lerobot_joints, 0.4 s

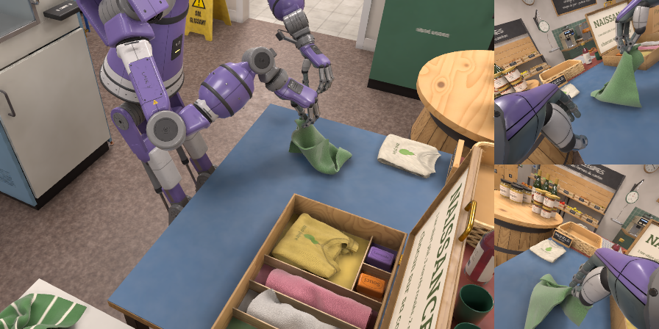R joints 53 27 -48 121 17 -84 57, 481 -29 980, 12 19 -97, 99 6 13, 0, tips 14 46 122, 22 56 126, 4 55 125, -13 49 122. L joints 48 76 -59 124 36 -29 54, 420 211 926, 10 -28 -96, -95 27 -18, 35, tips 15 -22 124, 21 -72 125, 4 -72 125, -12 -73 121. Torso joints 490. Base. Camera 787 -1004 1699, -33 67 -66, 89 45 0
{"right_j1.pos": 52.7, "right_j2.pos": 27.3, "right_j3.pos": -47.5, "right_j4.pos": 120.5, "right_j5.pos": 16.9, "right_j6.pos": -84.3, "right_j7.pos": 56.7, "right_grip.pos": 0, "right_thumb_x.pos": 14.0, "right_thumb_y.pos": 46.0, "right_thumb_z.pos": 121.7, "right_index_x.pos": 21.9, "right_index_y.pos": 56.2, "right_index_z.pos": 125.9, "right_middle_x.pos": 4.0, "right_middle_y.pos": 55.3, "right_middle_z.pos": 125.0, "right_ring_x.pos": -13.0, "right_ring_y.pos": 49.4, "right_ring_z.pos": 121.9, "left_j1.pos": 47.6, "left_j2.pos": 76.5, "left_j3.pos": -59.3, "left_j4.pos": 123.8, "left_j5.pos": 35.8, "left_j6.pos": -28.7, "left_j7.pos": 54.0, "left_grip.pos": 36, "left_thumb_x.pos": 14.6, "left_thumb_y.pos": -22.3, "left_thumb_z.pos": 124.4, "left_index_x.pos": 20.9, "left_index_y.pos": -71.6, "left_index_z.pos": 125.2, "left_middle_x.pos": 4.1, "left_middle_y.pos": -72.1, "left_middle_z.pos": 125.1, "left_ring_x.pos": -12.4, "left_ring_y.pos": -72.7, "left_ring_z.pos": 121.5, "t1.pos": 490.4, "forward.pos": 0.0, "left.pos": 0.0, "turn_left.pos": 0.0}

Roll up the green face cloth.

{"right_j1.pos": 54.5, "right_j2.pos": 27.2, "right_j3.pos": -46.3, "right_j4.pos": 120.9, "right_j5.pos": 19.8, "right_j6.pos": -85.3, "right_j7.pos": 55.2, "right_grip.pos": 0, "right_thumb_x.pos": 20.5, "right_thumb_y.pos": 79.1, "right_thumb_z.pos": 100.4, "right_index_x.pos": 19.4, "right_index_y.pos": 30.4, "right_index_z.pos": 112.8, "right_middle_x.pos": 4.7, "right_middle_y.pos": 42.4, "right_middle_z.pos": 118.4, "right_ring_x.pos": -12.9, "right_ring_y.pos": 50.1, "right_ring_z.pos": 122.0, "left_j1.pos": 47.5, "left_j2.pos": 76.5, "left_j3.pos": -59.3, "left_j4.pos": 123.8, "left_j5.pos": 35.8, "left_j6.pos": -28.7, "left_j7.pos": 54.0, "left_grip.pos": 36, "left_thumb_x.pos": 14.7, "left_thumb_y.pos": -22.1, "left_thumb_z.pos": 124.4, "left_index_x.pos": 20.9, "left_index_y.pos": -71.7, "left_index_z.pos": 125.2, "left_middle_x.pos": 4.1, "left_middle_y.pos": -72.1, "left_middle_z.pos": 125.0, "left_ring_x.pos": -12.4, "left_ring_y.pos": -72.2, "left_ring_z.pos": 121.4, "t1.pos": 490.4, "forward.pos": 0.1, "left.pos": -0.1, "turn_left.pos": 0.0}
